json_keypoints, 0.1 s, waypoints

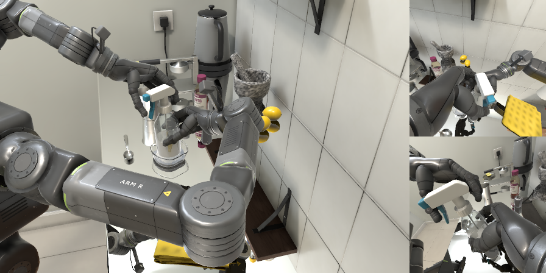R 355 -268 119, -47 67 -57, 82 57 0, 54, tips 15 14 124, 21 82 126, 4 84 125, -13 82 122, -27 79 109. L 349 -254 202, -19 -66 -73, -95 30 -2, 76, tips 15 -1 124, 21 -92 125, 4 -92 125, -13 -93 121, -27 -94 107. Camera -260 -733 622, 72 42 -55, 50 -86 0
{"right": {"points": [411.8, -348.9, 187.6, 325.1, -289.3, 119.1, 385.4, -247.3, 118.7], "thumb": [14.7, 14.5, 124.4], "index": [20.7, 82.0, 125.6], "middle": [4.0, 84.1, 125.4], "ring": [-12.7, 82.1, 122.2], "little": [-27.5, 79.1, 109.3]}, "left": {"points": [371.5, -175.7, 289.4, 303.3, -240.0, 200.5, 394.7, -268.8, 202.9], "thumb": [15.3, -1.2, 124.0], "index": [21.4, -92.1, 125.2], "middle": [4.0, -92.0, 124.9], "ring": [-12.7, -92.7, 121.3], "little": [-27.2, -93.8, 107.2]}}

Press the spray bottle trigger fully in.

{"right": {"points": [412.1, -348.1, 188.2, 331.3, -284.8, 119.3, 380.1, -250.7, 119.1], "thumb": [16.5, 54.6, 112.4], "index": [19.5, 58.6, 121.5], "middle": [3.8, 71.6, 123.3], "ring": [-11.3, 76.3, 121.5], "little": [-27.4, 78.9, 109.3]}, "left": {"points": [370.5, -178.9, 286.0, 302.3, -243.3, 197.2, 393.9, -272.1, 199.6], "index": [21.4, -92.2, 125.2], "middle": [4.0, -92.2, 124.9], "ring": [-12.7, -92.9, 121.3], "little": [-27.2, -93.9, 107.1]}}
